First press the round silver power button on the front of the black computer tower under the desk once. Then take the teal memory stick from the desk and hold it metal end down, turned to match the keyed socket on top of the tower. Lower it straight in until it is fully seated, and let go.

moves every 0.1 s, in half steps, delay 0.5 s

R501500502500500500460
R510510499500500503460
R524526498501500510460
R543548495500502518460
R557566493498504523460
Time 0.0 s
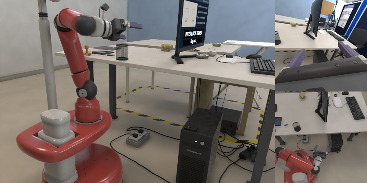C518 R495513502576512564562458434110e407505540

R567580492497504527460
R573588493498504528460
R574594494498504528463
R574596494499506527500
R571594494500506524500
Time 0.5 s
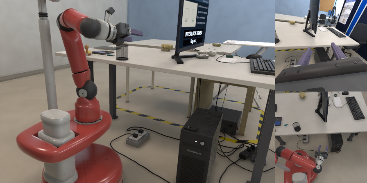C518 R501519501575518563565463433059e411504539

R570594495498506523500
R570596495497506521500
R568596497497506518500
R567596498499506517500
R565596499500506516500
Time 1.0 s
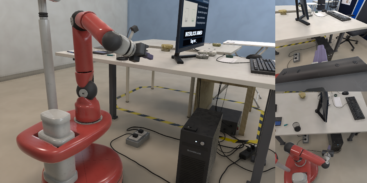C518 R519543499571536560569479431000e430502536

R565594499499504514500
R564596498499504511500
R561596500501504510500
R559598502499506508500
R559598504498504507500
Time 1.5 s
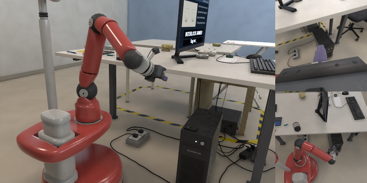C518 R537568498566549557569490428000e453505533

R559598504500504506500
R558598506
R555598505501502502500
R555598505
R553600507501500502500
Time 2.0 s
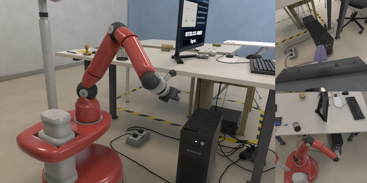C518 R554593498563555555567497426000e476514530

R551602507503500503500
R548602506502498506500
R546602505504496507500
R546602508505494506500
R542596506504492505500
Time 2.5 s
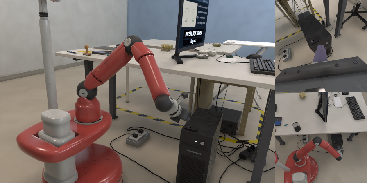C518 R568619499562556555566500425000e495529526

R536584506503494503500e538588483
R531570505504494502500
R524556506
R518540503501498502500
R511526504
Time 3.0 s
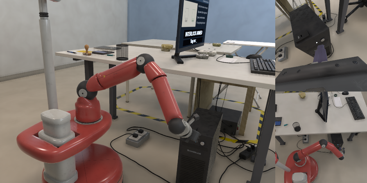C518 R581646501557557559569506428000e510551519

R506514500500498500500
R503504500
hold
hold
hold
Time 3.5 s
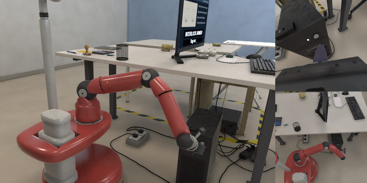C518 R588662502553557563572510431000e517568515

hold
hold
hold
R497496500
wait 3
R510498512
R521498524
